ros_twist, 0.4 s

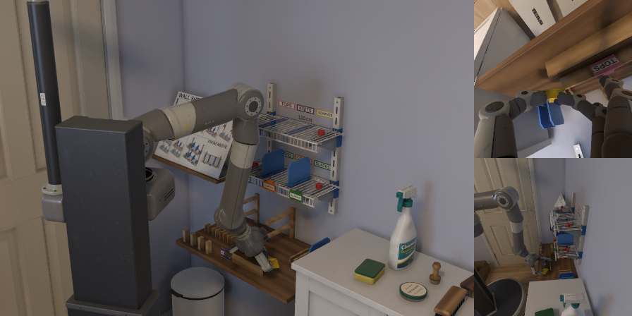R 469 -314 64, 47 -38 -80, 84 47 26, 17, tips 0 -23 158, 30 95 176, 0 17 161, -30 95 176. Base. Camera -1366 -697 1131, 91 25 -34, 26 -97 0

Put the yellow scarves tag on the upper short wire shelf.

twist: {linear: {x: 0.019, y: 0.009, z: 0.019}, angular: {x: 0.11, y: -0.10, z: -0.56}}
gripper: {position: 0.002}
thumb: {thumb_x: 0.000, thumb_y: 0.000, thumb_z: 0.000}
index: {index_x: 0.000, index_y: 0.000, index_z: 0.000}
middle: {middle_x: 0.000, middle_y: 0.000, middle_z: 0.000}
ring: {ring_x: 0.000, ring_y: 0.000, ring_z: 0.000}
cmd_vel: {linear: {x: 0.000, y: 0.000}, angular: {z: 0.000}}
